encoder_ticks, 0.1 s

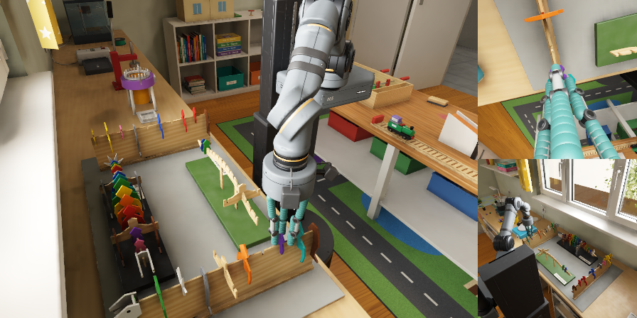R joints 30 19 51 79 -15 59 -4, 493 -408 171, 0 1 -100, -87 -50 0, 24. Torso joints 797. Base. Camera 898 -714 710, -74 37 -56, 44 90 0
2386,2259,2624,2952,1873,2717,2001,24,797,0,0,2048

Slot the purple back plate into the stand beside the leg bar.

2382,2264,2628,2962,1879,2693,2007,24,797,0,0,2048
